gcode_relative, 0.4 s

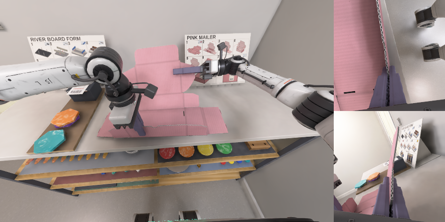R 632 -64 182, 8 99 -12, 83 -13 -54, 2. L 392 80 64, 3 -13 -99, -100 7 -4, 2. Base. Camera 151 -3 422, 70 -3 -72, -4 -100 0

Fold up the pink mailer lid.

T1 G91 G1 X-24.7 Y-2.8 Z-0.2 A2.4 B-15.9 C3.0 S0.0
T2 G91 G1 X12.0 Y-6.6 Z-13.8 A3.8 B-0.9 C2.2 S0.4
